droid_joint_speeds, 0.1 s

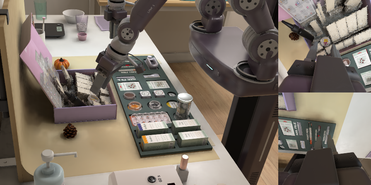R joints 13 13 31 98 -1 38 -30, 418 -271 130, 0 0 -100, 30 -95 0, 20. L joints -16 33 17 98 -4 10 -18, 533 53 92, 37 -9 -93, -59 -80 -15, 46. Torso joints 629. Base. Camera 694 1006 674, -26 -81 -52, -96 25 9

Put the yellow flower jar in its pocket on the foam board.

[0.00, -0.01, 0.00, 0.01, 0.00, 0.00, -0.01, 0.78, -0.01, 0.04, 0.00, -0.05, -0.02, 0.01, 0.02, 0.51, 0.000, 0.000, 0.000, 0.00]
